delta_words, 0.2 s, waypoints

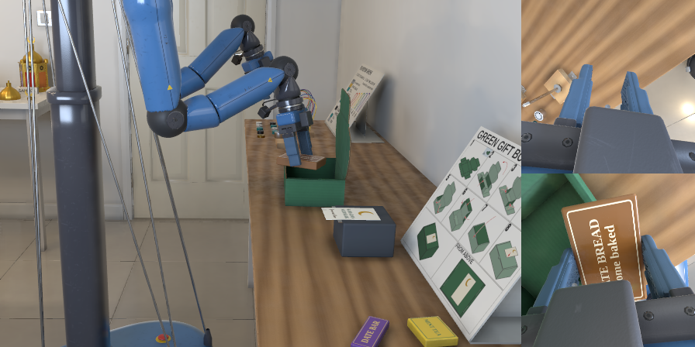R 112 377 1523, 23 96 -12, -45 -1 -89, 68. L 39 274 1963, 42 91 5, -73 37 -58, 34. Base. Camera 1304, 1 27 96, 100 -2 0

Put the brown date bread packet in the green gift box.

R right 16 down 4 away 58 ccw 13 close 2 L right 0 tipaway 0 B500500500
